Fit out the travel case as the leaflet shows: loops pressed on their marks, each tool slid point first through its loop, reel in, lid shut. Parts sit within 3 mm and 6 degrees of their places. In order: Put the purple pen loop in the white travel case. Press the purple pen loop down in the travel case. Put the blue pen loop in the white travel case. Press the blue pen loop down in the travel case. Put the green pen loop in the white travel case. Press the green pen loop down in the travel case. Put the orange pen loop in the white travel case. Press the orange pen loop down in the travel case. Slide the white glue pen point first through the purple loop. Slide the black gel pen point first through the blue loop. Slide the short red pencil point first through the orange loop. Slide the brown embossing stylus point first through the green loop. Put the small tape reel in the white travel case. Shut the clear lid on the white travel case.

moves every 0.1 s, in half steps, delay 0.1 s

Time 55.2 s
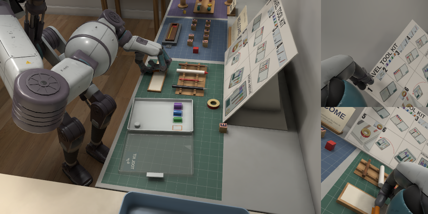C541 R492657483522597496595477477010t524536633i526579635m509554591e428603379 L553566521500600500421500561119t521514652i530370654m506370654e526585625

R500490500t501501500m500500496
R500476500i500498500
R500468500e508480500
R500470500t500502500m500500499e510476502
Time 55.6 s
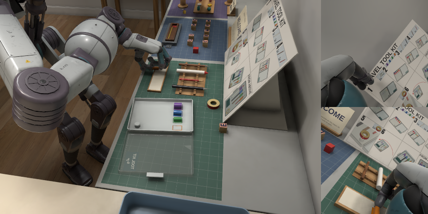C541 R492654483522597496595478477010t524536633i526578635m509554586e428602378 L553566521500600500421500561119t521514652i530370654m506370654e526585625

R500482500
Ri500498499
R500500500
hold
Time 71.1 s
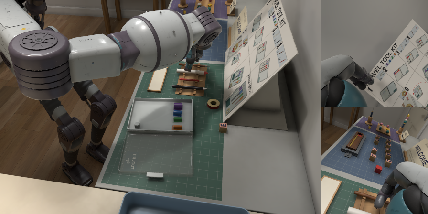C541 R523645476484599505532501595008t524538633i526578636m509554593e436579380 L553566521500600500421500561119t521514652i530370654m506370654e526585625

R503528507
hold
hold
hold
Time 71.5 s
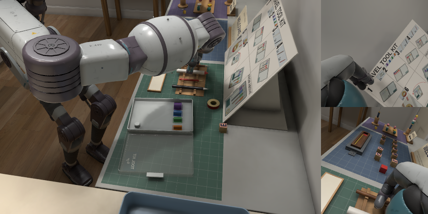C541 R524650478482598505527500596008t524538633i526578636m509554593e440584383 L553566521500600500421500562119t521514652i530370654m506370654e526585625

R499510504500498500500
R497522503
R497526503e501508502
R500522502
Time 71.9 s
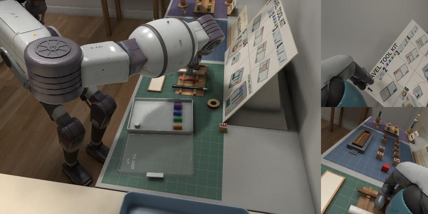C541 R523653478482598504526500596008t524538633i526578636m509554593e440586384 L553566521500600500421500561119t521514652i530370654m506370654e526585625

R500514502
hold
hold
hold
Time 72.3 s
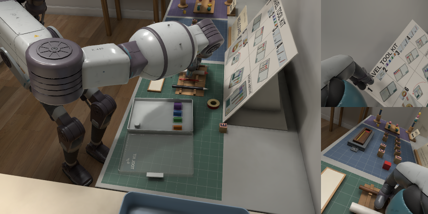C541 R523655478482598504526500596008t524538633i526578636m509554593e440587384 L553566521500600500421500561119t521514652i530370654m506370654e526585625

Rt500503500i500497500
Rt500505500i501495500
Ri501495500
Rt500503500i501495500
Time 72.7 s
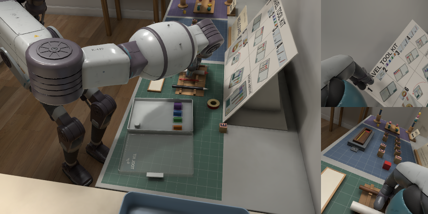C541 R523655478482598504526500596003t524541633i527574636m509554593e440587384 L553566521500600500421500561119t521514652i530370654m506370654e526585625

Rt500498500i500498500
Rt500500499i500498499m500500499
Rt500502498i500497498m500500496
Ri500498498
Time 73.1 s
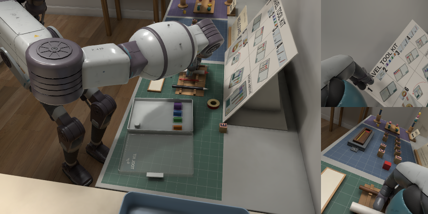C541 R523655479482598504526500596002t524541633i527572636m509554592e440587384 L553566521500600500421500561119t521514652i530370654m506370654e526585625

Rt501504499i501497499m500500496
Rm500500496
Rm500500496
Rt500503499m500500496
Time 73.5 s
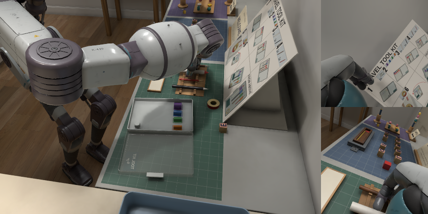C541 R523655478482598504526500596000t524542633i528571635m509554586e440587384 L553566521500600500421500561119t521514652i530370654m506370654e526585625

Ri500496498m500500496
R500494498
R499474498
R492456490502498500500
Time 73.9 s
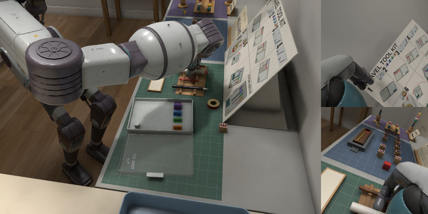C541 R523654478482598504526500596000t524542633i527571635m509554582e440586384 L553566521500600500421500561119t521514652i530370654m506370654e526585625

R473458465506498501500e464486469
R454472440510496502500m500501499e444498456
R440486422513496505500e424514447
R434498413515494506500e414526447
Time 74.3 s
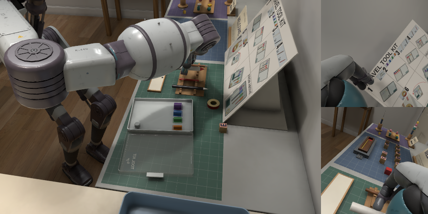C541 R516646470482598509524496597000t524542633i527571635m509555581e433584378 L553566522500600500421500562119t521514652i530370654m506370654e526585625

R434500411515494506500e414528453
R432502412515494506500e413522457
R432500412515494506500e414516462
R432502412513494507500e421518469
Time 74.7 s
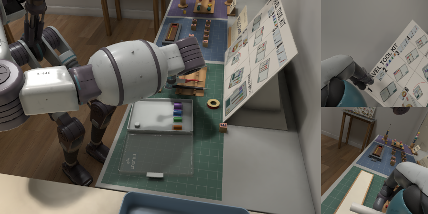C541 R501646451479596519521486597001t524542633i527571635m509555581e414589367 L553566521500600500421500562119t521514652i530370654m506370654e525585625

R437506416513494507500e428518475
R446514430511494505500e441516482
R467532457507496504500e467518492
R486540482
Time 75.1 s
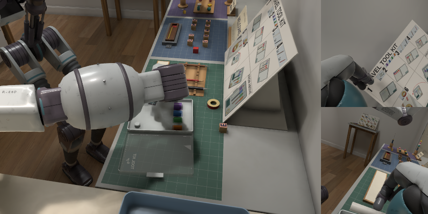C541 R489647435476593526518477596001t524542633i527571635m509555581e397593361 L553566521500600500421500562119t521514652i530370654m506370654e526586625

R497530495
hold
R500500500
hold
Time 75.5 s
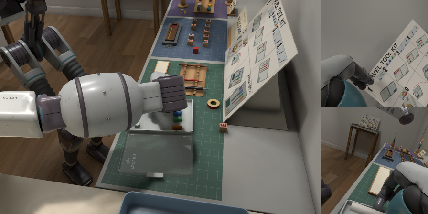C541 R488652434474593527517477596001t524542633i527571635m509555581e396595361 L553566521500600500421500561119t521514652i530370654m506370654e526586625

hold
R502508500501500504500
R502514500501500506500
R506514499501500506500
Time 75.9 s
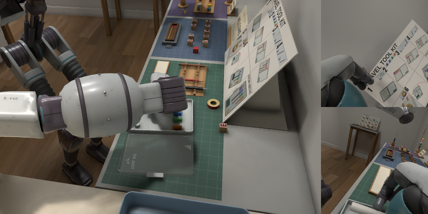C541 R488653434473592527518477596001t524542633i527571635m509555581e397596361 L553566521500600500421500561119t521514652i530370654m506370654e526586625

R510508500
R512506501
R513502499
R513500499
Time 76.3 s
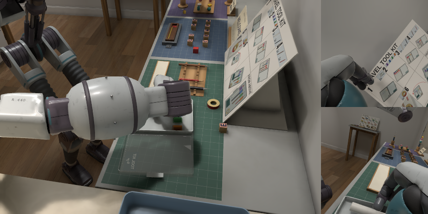C541 R490655434471592527518477596001t524542633i527571635m509555581e399597363 L553566521500600500421500561119t521514652i530370654m506370654e526586625

R513500499
R515500499
R515500499
hold
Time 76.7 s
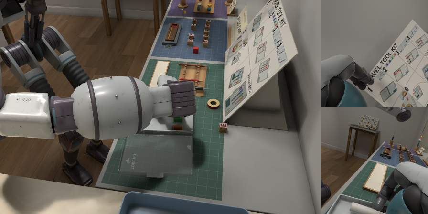C541 R493655434471592527518477596001t524542633i527571635m509555581e402597364 L553566521500600500421500561119t521514652i530370654m506370654e526586625

hold
hold
R500500498i500497499
R502500499t500501500i500499500
R504500501t500499500i500501500
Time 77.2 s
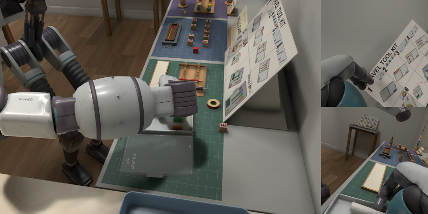C541 R493655434471592527518477596001t524542633i527571635m509555581e403598364 L553566521500600500421500562119t521514652i530370654m506370654e526586625

R504498501
R502494500t500499500
R500492500t500497500i499505500m500499504
R498490500t500493500i499508500m500500507e500488498
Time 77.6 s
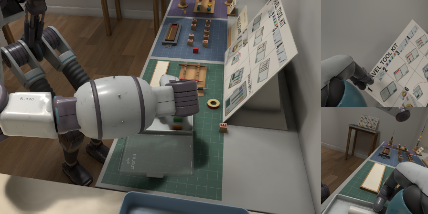C541 R494655434471592527518477596002t524541633i527572635m509555581e403597364 L553566521500600500421500561119t521514652i530370654m506370654e526586625

R498486500t500490500i499510500m500500508
R500486500t500489500i499511499m500500507
R498488500t501490500i499511500
R498488500t500492501i499508500m500500503
